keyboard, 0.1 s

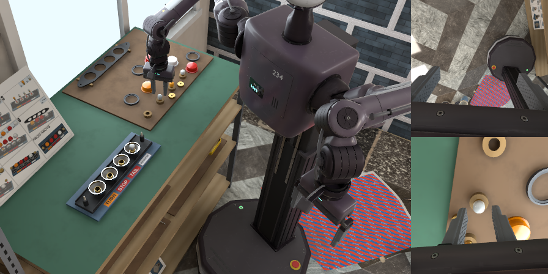R -118 1182 1321, 0 100 0, -99 0 16, 34. L 283 838 533, 0 100 0, -61 0 79, 110. Base. Camera 1247, 4 74 68, 100 -5 0

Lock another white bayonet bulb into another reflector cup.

R> f5
